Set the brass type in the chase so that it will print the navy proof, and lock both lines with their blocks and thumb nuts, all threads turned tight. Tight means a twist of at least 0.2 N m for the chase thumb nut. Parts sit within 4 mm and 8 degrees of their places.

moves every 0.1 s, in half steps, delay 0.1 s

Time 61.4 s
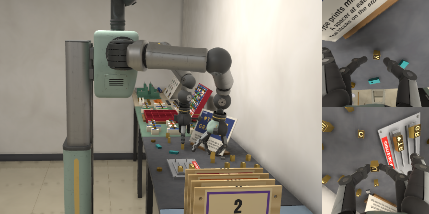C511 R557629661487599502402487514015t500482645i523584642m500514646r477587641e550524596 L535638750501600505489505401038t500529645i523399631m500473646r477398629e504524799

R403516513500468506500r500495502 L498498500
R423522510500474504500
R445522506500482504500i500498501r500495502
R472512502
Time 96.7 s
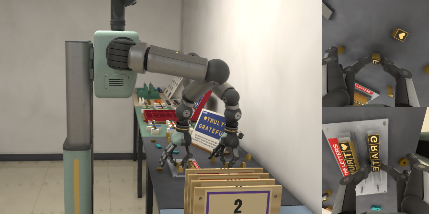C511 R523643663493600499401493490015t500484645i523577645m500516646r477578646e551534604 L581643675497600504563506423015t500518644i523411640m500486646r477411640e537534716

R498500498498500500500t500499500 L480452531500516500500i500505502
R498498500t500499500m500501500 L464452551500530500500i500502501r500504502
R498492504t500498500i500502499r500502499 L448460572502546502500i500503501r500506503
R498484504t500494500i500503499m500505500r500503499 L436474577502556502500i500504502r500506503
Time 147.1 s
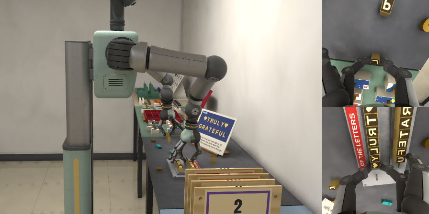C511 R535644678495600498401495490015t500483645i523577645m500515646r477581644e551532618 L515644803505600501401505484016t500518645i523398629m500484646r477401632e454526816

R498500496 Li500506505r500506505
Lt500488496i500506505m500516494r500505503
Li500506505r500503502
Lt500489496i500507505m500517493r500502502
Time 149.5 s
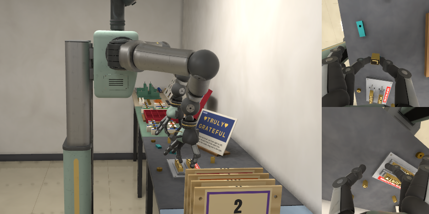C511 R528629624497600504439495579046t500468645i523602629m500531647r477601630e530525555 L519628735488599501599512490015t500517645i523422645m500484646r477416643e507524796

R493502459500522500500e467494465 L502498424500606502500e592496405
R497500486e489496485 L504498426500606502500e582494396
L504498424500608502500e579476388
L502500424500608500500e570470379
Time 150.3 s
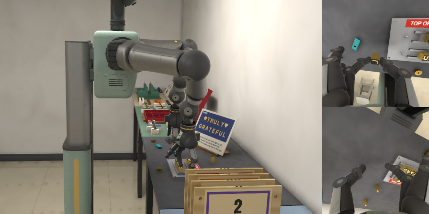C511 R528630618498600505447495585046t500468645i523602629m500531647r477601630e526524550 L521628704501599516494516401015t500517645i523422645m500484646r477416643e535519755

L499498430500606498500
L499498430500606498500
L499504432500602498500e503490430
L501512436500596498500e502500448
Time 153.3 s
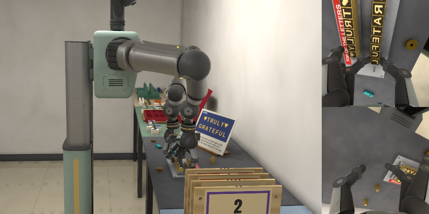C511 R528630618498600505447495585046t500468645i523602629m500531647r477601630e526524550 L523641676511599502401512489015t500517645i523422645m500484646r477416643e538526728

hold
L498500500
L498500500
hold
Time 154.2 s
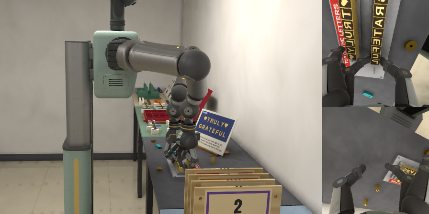C511 R528630618498600505447495585046t500468645i523602629m500531647r477601630e526524550 L523641675507600502401508488017t500518645i523421645m500483647r477416643e538527730

L498496502500502500500t500501500m500500499
L498492502t500504500i500496498m500497500r500497498
L498482502t500508500i500489494m500493500r500492495
L498474506500498500500t500510500i500486492m500490500r500489493
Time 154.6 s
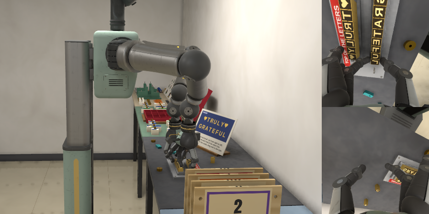C511 R528630618498600505447495585046t500468645i523602629m500531647r477601630e526524550 L523640675507600502401507489024t500521645i523417643m500480646r477413641e538526730

L498474522500490500500i500487492r500491493
L497478540498478500500t500505500i500488492m500496500
L495488564498464500500i500490493r500496497
L493496586500452500500i500493494r500489491
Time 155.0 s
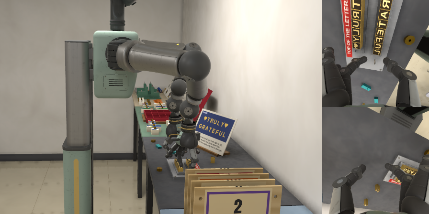C511 R528630618498600505447495585046t500468645i523602629m500531647r477601630e526524550 L523635683507600502404507473039t500529645i523401632m500472646r477408638e538523739

L492498600500444502500
L492498608500440502500i500497497r500493494
L491500610500438500500
L492502608500438500500
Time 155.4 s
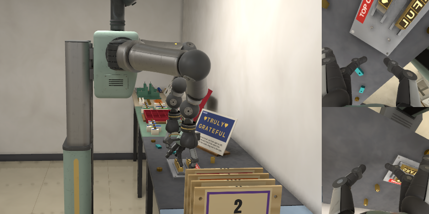C511 R528630618498600505447495585046t500468645i523602629m500531647r477601630e526524550 L521635706505600504425507434039t500529645i523400632m500472646r477398630e532522762

L492510602500442502500e441518616
L493520592500448502500e436530603
L494526572500460500500e442534580
L496524550500474500500e454532553
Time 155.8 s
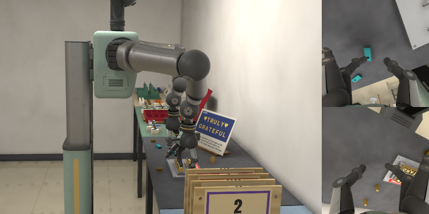C511 R528630619498600504447495585046t500468645i523602629m500531647r477601630e526524550 L520639726502600504456505410039t500529645i523400631m500472646r477398629e519528784

L498514526502486500500e476522526
hold
L498498498500500498500
L498498498
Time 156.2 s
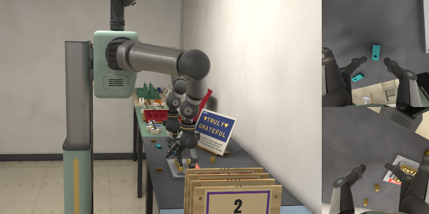C511 R528630619498600504447495585046t500468645i523602629m500531647r477601630e526524550 L520641729502600505462506408039t500529645i523400631m500472646r477398629e515531787

hold
hold
hold
hold
L500498498
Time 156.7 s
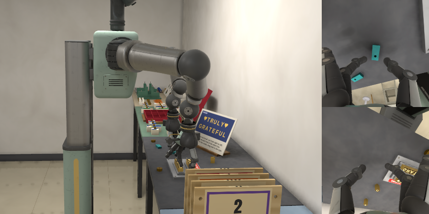C511 R528630619498600504447495585046t500468645i523602629m500531647r477601630e526524550 L520641729503600505462506408039t500529645i523400631m500472646r477398629e515531788

hold
hold
L498500500
hold
L498506502t500497500i500498498m500503500
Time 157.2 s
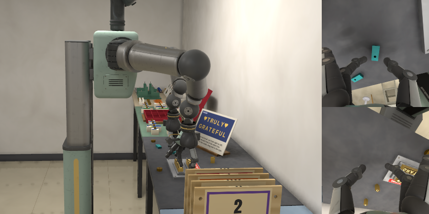C511 R528630618498600504447495585046t500468645i523602629m500531647r477601630e526524550 L520641729503600505462506408039t500529645i523400631m500472646r477398629e516531787

L498514504500502500500t500495500m500505500
L496522504
L498526502500502500500t500495500m500505500
L498522502t500495500m500505500
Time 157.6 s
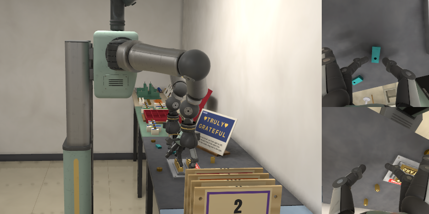C511 R528630618498600504447495585046t500468645i523602629m500531647r477601630e526524550 L520646729502600505461506408030t500525645i523400632m500477646r477398629e515533787

L498514500t500495500m500505500
L498506500t500495500m500505500
Lt500496500m500505500
Lt500496500m500505500
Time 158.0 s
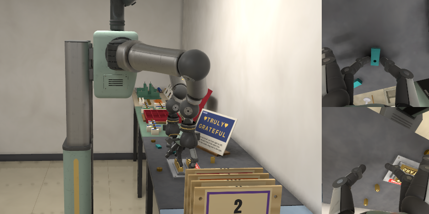C511 R528630618498600505447495585046t500468645i523602629m500531647r477601630e526524550 L520647729502600505460505408019t500520645i523400632m500483647r477398629e515534787

Lt500496500m500505500
Lt500499500m500503499
Lt500494498i500499499m500509496r500502501
Lt500490496i500502502m500515493r500505504
Lt500488496i500505504m500516493r500506505
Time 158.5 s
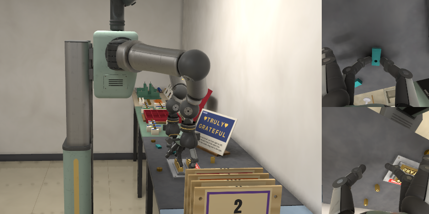C511 R528630618498600505447495585046t500468645i523602629m500531647r477601630e526524550 L520647729502600504460505408016t500519645i523401633m500485646r477399631e515534787

L501494492502506500500i500506505m500516493r500506505
L508478475502520500500i500506505r500506505
L518456449502538498500i500505504r500507505
L526436424504554496500r500507505
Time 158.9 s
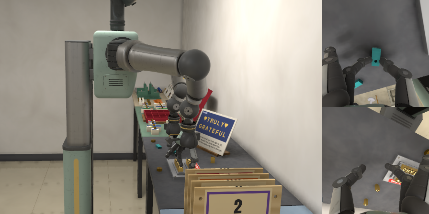C511 R528630619498600504447495585046t500468645i523602629m500531647r477601630e526524550 L523643723503600505447506416015t500518644i523409638m500486646r477407637e520532782

L529434406504566496500
L534448396504574496500i500501501r500505503
L536472396502574494500e548474397
L532498402502570494500
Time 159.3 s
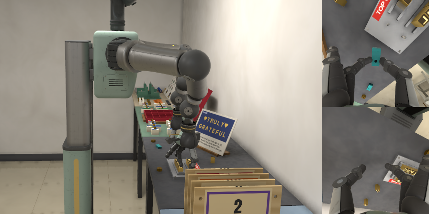C511 R528630618498600505447495585046t500468645i523602629m500531647r477601630e526524550 L530632701509599505411511455015t500518644i523411640m500486646r477414642e533525760

L526516420500560496500t500489496r500503501
L517522441500544498500
L511516465500526498500r500503502
L503506488498512498500r500505502
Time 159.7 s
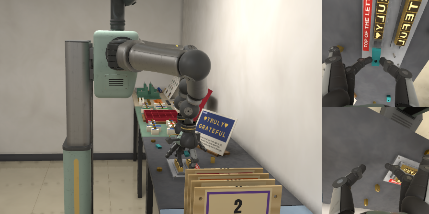C511 R528630618498600505447495585046t500468645i523602629m500531647r477601630e526524550 L535636688512599503402513487015t500518644i523412641m500486646r477417643e536526748

hold
Lr500502501
Lr500502501
hold
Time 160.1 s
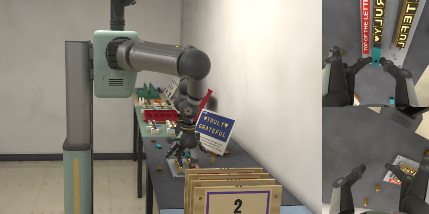C511 R528630618498600504447495585046t500468645i523602629m500531647r477601630e526524550 L535636687513599502401513490015t500518644i523412641m500486646r477421645e536527747

hold
L500506502492502499500e496500524
L500514504484504501500e496478528
L500516506488502501500e501470510
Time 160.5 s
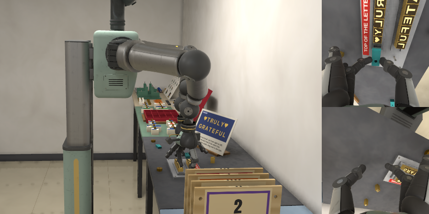C511 R528630618498600505447495585046t500468645i523602629m500531647r477601630e526524550 L535637687513599498401513490015t500518644i523412641m500486646r477422645e536527749

L500510504e504482496
hold
hold
hold
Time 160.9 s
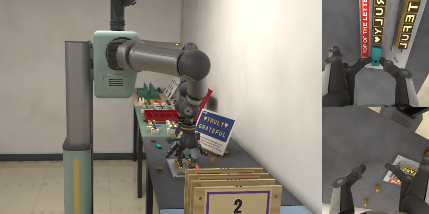C511 R528630618498600505447495585046t500468645i523602629m500531647r477601630e526524550 L536640687512599494401512490015t500518644i523412641m500486646r477423645e536523749

hold
hold
hold
L496500502
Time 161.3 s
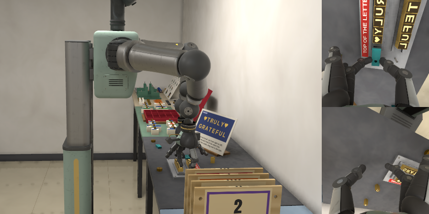C511 R528630618498600505447495585046t500468645i523602629m500531647r477601630e526524550 L536640687512599494401512490015t500518644i523412641m500486646r477423645e536523749

hold
hold
hold
L498504502
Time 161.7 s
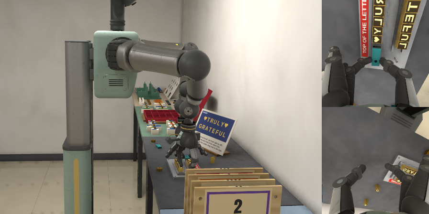C511 R528630618498600505447495585046t500468645i523602629m500531647r477601630e526524550 L535640687512599494401512490015t500518644i523412641m500486646r477423645e536523749

L498508502500498500500
L498508502
L498508500
L496506500498504500500e503484486
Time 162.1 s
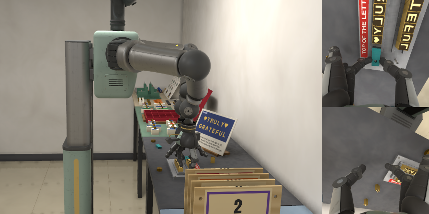C511 R528630618498600505447495585046t500468645i523602629m500531647r477601630e526524550 L535642687512599494401512489015t500518644i523412641m500486646r477423645e536525749

L496504502498506500500e508466473
L498504502500504502500e506476476
L498504502500500506500e503488488
L500504502499498508500e500492494
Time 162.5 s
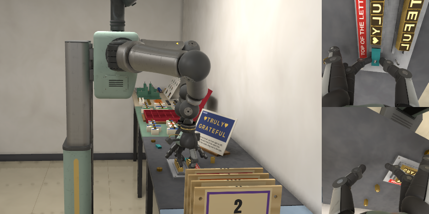C511 R528630618498600505447495585046t500468645i523602629m500531647r477601630e526524550 L535643687510599494401510492015t500517644i523412641m500485646r477423645e537519744

L500506502499496508500e500494494
L500502502
L500500502
hold
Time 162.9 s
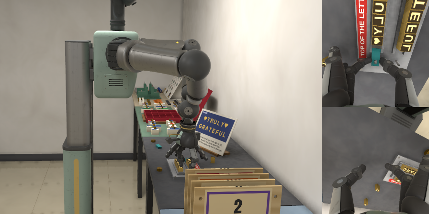C511 R528630618498600505447495585046t500468645i523602629m500531647r477601630e526524550 L536644687507600494401506490015t500517644i523412641m500485646r477423645e537519743

hold
Lt500495498i500499500m500509497
L498500502500498500500t500499500m500501500
L498500502500500500500t500501500m500499500
hold
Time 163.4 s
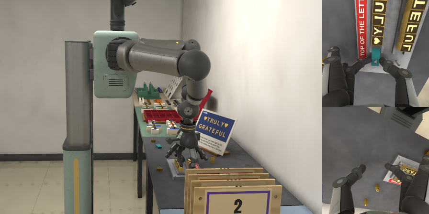C511 R528630618498600505447495585046t500468645i523602629m500531647r477601630e526524550 L536644687506600494401506489016t500517644i523412641m500483647r477423645e537519743

L498496502t500502500m500500499
L498490502t500502500m500500499
L498474500t500506500m500496499r500498499
L498462502500498500500t500509500i500493495m500491500r500487493
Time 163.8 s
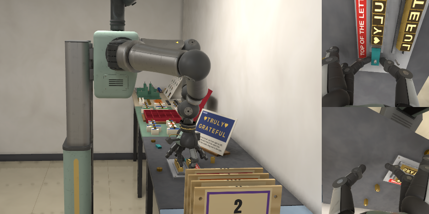C511 R528630618498600505447495585046t500468645i523602629m500531647r477601630e526524550 L536643688506600494401506490019t500520644i523412640m500483646r477423645e537517744

L493462513500482500500t500509501i500489492m500490501r500486492
L486470527500464500500i500489492r500486492
L476484544502440500500i500492494r500487491
L470494556502420500500t500502500i500496496r500489492
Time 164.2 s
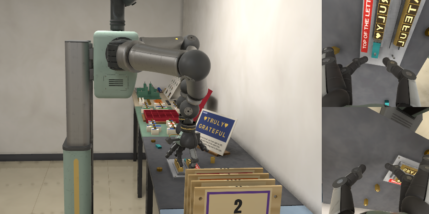C511 R528630618498600505447495585046t500468645i523602629m500531647r477601630e526524550 L534636691508600495405506471037t500528645i523401633m500473647r477407637e536513750

L463498565502406502500i500497497r500494495e483538567
Re502498500 L461500569502398502500r500496496e479538569
L460500573502396502500
L463498569502396502500r500498498e470532572
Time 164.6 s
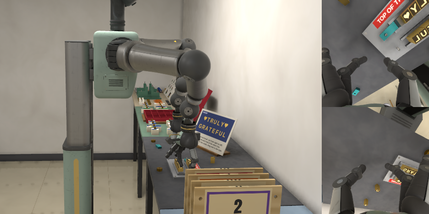C511 R528630618498600505447495585046t500468645i523602629m500531647r477601630e526524550 L526635706508600502448505415039t500529645i523398630m500472647r477399631e531520764

L462500571502394502500r500496496e462536581
L462500573502394504500r500496496e456522575
L462500571500396502500e452508575
L462500571500396502500r500496496e440510578
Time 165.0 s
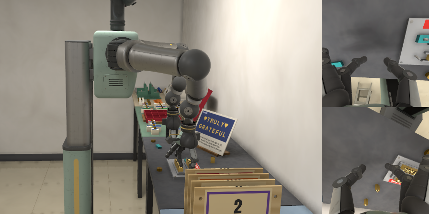C511 R528630618498600505447495585046t500468645i523602629m500531647r477601630e526524550 L519635719503600506515505401039t500529645i523398629m500472647r477400632e524524777

L460500571500396502500r500496496e421526586
L462498573500396502500
L462500575500396502500
L463500569498398502500
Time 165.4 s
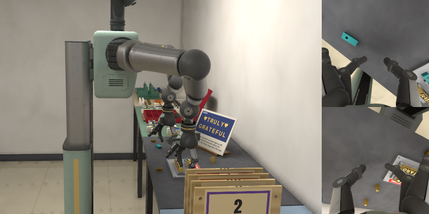C511 R528630619498600505447495585046t500468645i523602629m500531647r477601630e526524550 L510635737497600504586505450039t500529645i523398629m500472647r477400632e502528800

L463510565498402502500
L467520562500412500500e396514550
L474526548500430500500
L481524533500452500500
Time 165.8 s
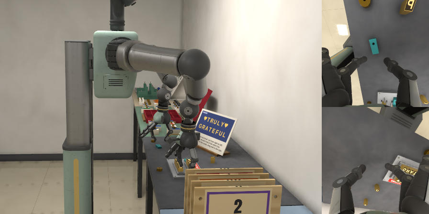C511 R528630619498600504447495585046t500468645i523602629m500531647r477601630e526524550 L503638750495600500599505512039t500529645i523398629m500472647r477400632e484530810

L491514517500476500500
L496504504500494500500
hold
L498498498
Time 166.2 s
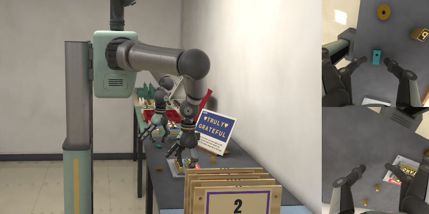C511 R528630619498600504447495585046t500468645i523602629m500531647r477601630e526524550 L501642754495600498594505533039t500529645i523398629m500472647r477400632e476531812

hold
hold
hold
L500498498
hold
